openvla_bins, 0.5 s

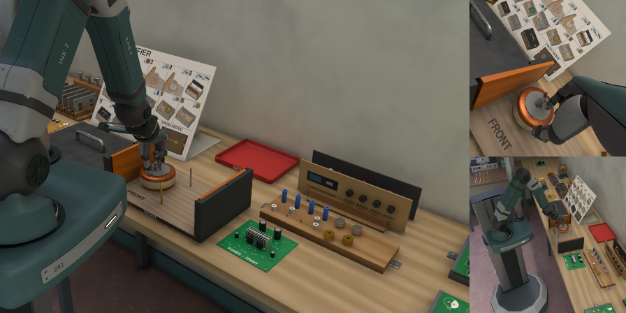R -210 26 1251, -5 87 48, 33 -44 83, 22, tips 15 23 125, 14 75 126, 6 44 74. Base. Camera 722, 5 -88 -48

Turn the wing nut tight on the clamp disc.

121 115 152 129 121 124 47 128 128 128 128 126 128 128 128 128 128 128 128
